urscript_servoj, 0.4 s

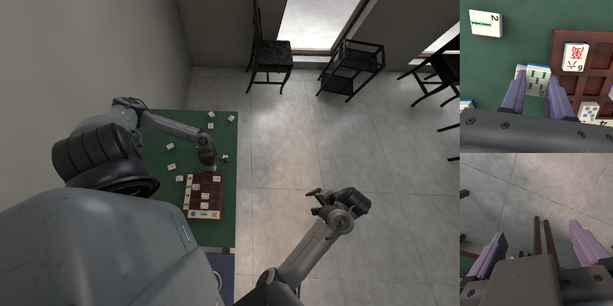R joints 21 -5 -14 84 1 -105 13, 535 -119 218, 0 0 -100, 0 -100 0, 94. L joints -6 58 -40 112 -56 -46 -114, 224 310 73, 0 0 -100, -67 -75 0, 31. Torso joints 621. Base. Head 59 69. Camera 188 48 928, 18 31 -93, 86 -51 0
servoj([0.3714, -0.0895, -0.2426, 1.4580, 0.0254, -1.8400, 0.2336]) # right
rq_move(0) # right
servoj([-0.1042, 1.0126, -0.6997, 1.9554, -0.9849, -0.8099, -1.9889]) # left
rq_move(171) # left
set_torso([0.621])
set_base([0.000, 0.000, 0.0000])
set_head([1.0354, 1.1997])

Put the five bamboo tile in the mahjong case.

servoj([-0.2150, 0.9604, -0.7807, 2.0646, -0.8505, -0.9822, -1.9042]) # left
rq_move(255) # left
set_base([0.000, 0.000, -0.0003])
